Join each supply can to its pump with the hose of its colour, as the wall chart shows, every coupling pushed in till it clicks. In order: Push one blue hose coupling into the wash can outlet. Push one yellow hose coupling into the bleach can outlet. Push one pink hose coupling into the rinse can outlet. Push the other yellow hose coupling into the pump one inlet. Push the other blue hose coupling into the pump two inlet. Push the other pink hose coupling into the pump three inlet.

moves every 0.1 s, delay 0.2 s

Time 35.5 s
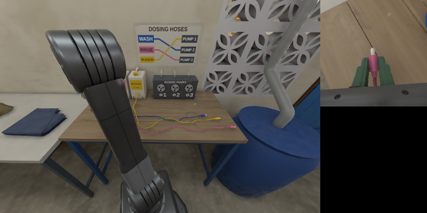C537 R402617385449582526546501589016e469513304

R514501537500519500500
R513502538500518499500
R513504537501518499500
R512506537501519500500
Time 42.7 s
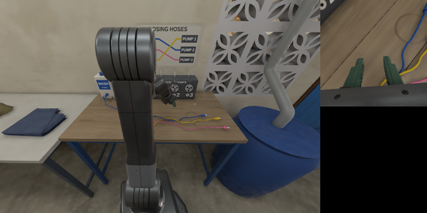C537 R528613403541583537566501425034e487512308

R553504488500511499500
R553504489500511499500
R554504489501511499500
R554505489501511499500
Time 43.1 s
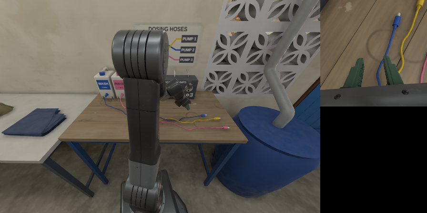C537 R551615398547583530553500415034e493513311

R553506490500511499500
R553507491500511499500
R552509491500511499500
R549509492500511499500
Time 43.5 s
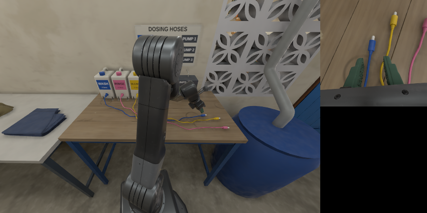C537 R575618393552583522538501408034e501516317

R541509494500511499500
R532509496500511499500
R520508498500508499500
R510506499500505499500
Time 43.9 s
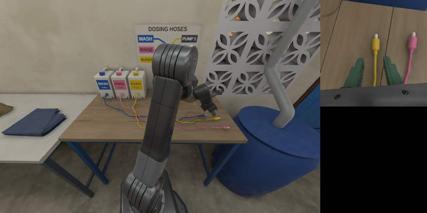C537 R595622390555582513522500403034e512521325

R503503500
hold
hold
hold
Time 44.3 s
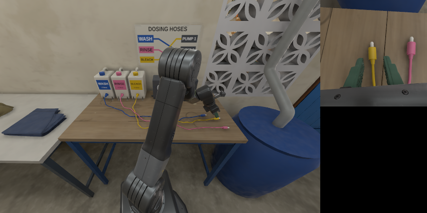C537 R599625390557582509516500401034e516524329

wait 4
R504505501500501500500
R510512503500502500500
R513518504500502500500
R513520503
R508517501500501500500
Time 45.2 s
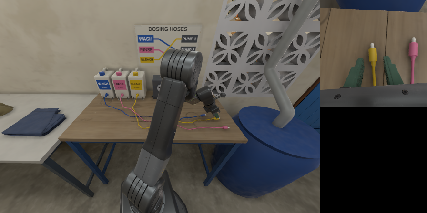C537 R601628391557582508514500401034e518526331

R504511500
R501504500
R500501499
hold
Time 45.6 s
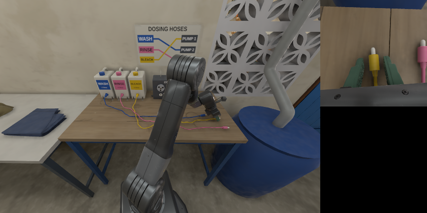C537 R605635392557582507513500401034e523530336

R499499499500500500466
hold
hold
hold
hold
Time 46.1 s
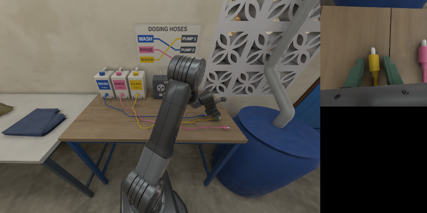C537 R605636392557582507513500401034e523530336

hold
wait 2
R500494504500499500500
R499488511500498500500
R498480521500493499500
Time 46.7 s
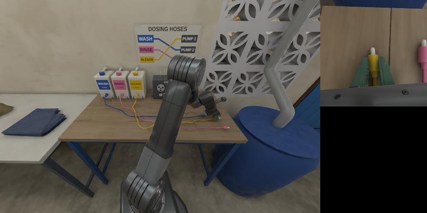C537 R605635392557582507513500401016e523530336

R496473530500488500500
R492468535500486500500
R488468538500485500500
R481470539500484500500
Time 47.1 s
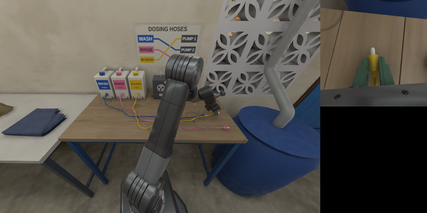C537 R605628401556582513523500403016e521529336

R475473538501484500500
R467477534501484500500
R462481531500484500500
R457486526500484500500
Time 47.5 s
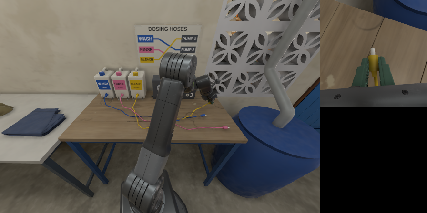C537 R597615418551582526545500411016e515528337

R453490522500484501500
R451493518500484501500
R450496515500484501500
R448499512500484500500
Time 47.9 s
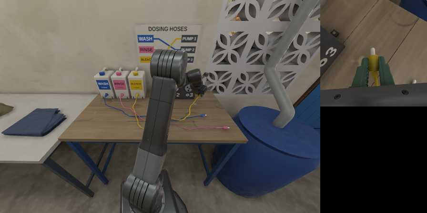C537 R578609430543582537566500425016e508525336

R447501510500484500500
R448503508500484501500
R448506506500484501500
R447508506500484500500
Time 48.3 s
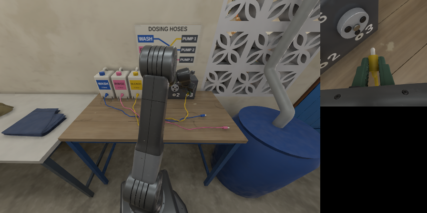C537 R556608437533582546582499443016e500522333

R448509505500484500500
R449512504500484501500
R449514504500484501500
R451516504500484500500
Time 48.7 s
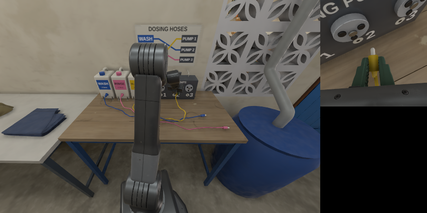C537 R533612440521583553593499464016e494521331

R455518504500484500500
R463518504500486501500
R472516504500490501500
R482511503500494500500
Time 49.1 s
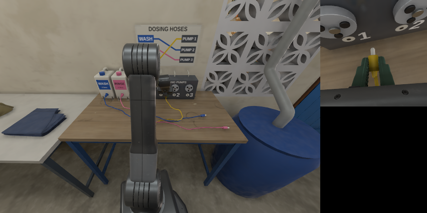C537 R512619442507583556599499488016e489521333

R490507501
hold
R499500499
hold
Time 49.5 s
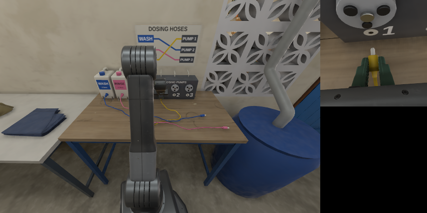C537 R503625443501583556600500498016e487523336

hold
hold
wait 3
R501498504499500501500
R501498510
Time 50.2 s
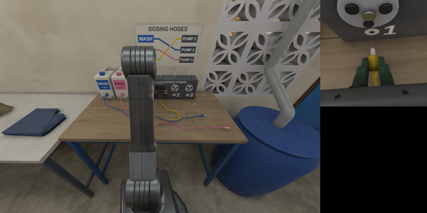C537 R503625444501583556600500498016e487523336

R501499514
R501499515
R501499513500500500500
R500499510
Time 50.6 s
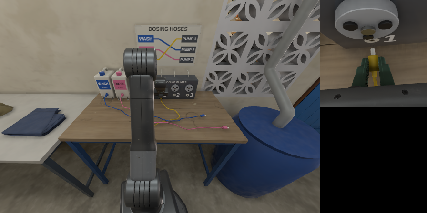C537 R503625449500583555600501498016e487525339

R499499510
R500498510
R500499513
R500499513
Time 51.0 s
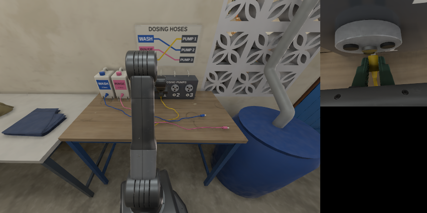C537 R503625453500584554600501499016e487527343

hold
R501499507
hold
hold
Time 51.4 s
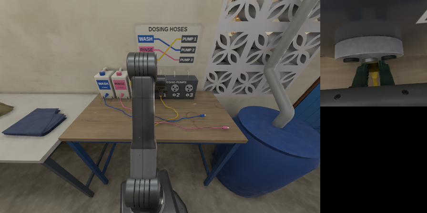C537 R503625456500585553600501499016e487529346

R500499502
R500499498
R500499497
hold
hold
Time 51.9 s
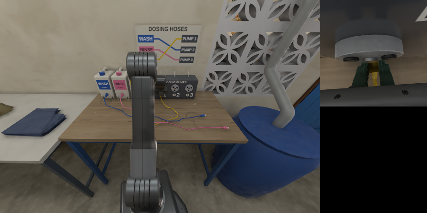C537 R503625455500584555600501499016e487529345

R500499497500500500518
hold
hold
hold
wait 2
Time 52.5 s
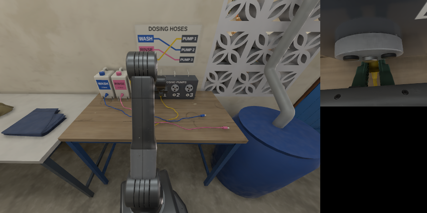C537 R503625455500583556600501499016e487528344

R500499499
hold
hold
R500494495
R501488488500502500500
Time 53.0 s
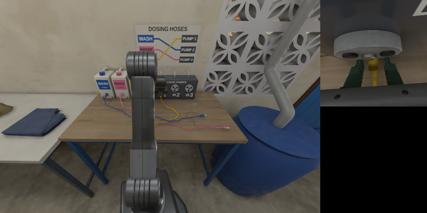C537 R503625455500583555600501499034e487528344

R504480477500508500500
R508475468500513500500
R515475461500516500500
R522480458500518499500
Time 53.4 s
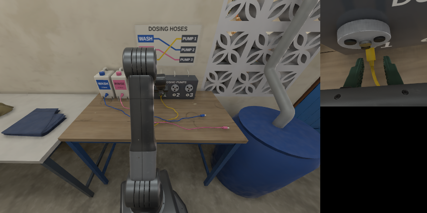C537 R505619448505583555600501490034e487524338

R529486458500519499500
R533490460500520500500
R538495462500520500500
R541498465500519499500
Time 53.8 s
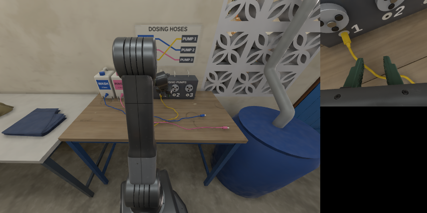C537 R516611430520583552593500464034e487517323

R543501468500519499500
R544503470500520500500
R546505472500520500500
R547506474500519499500
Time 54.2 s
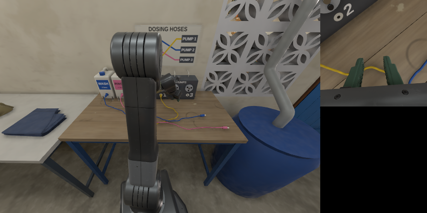C537 R534611415534583544578501438034e490514315

R547509477500519499500
R547511479500519499500
R547513482500519499500
R544515485500520499500
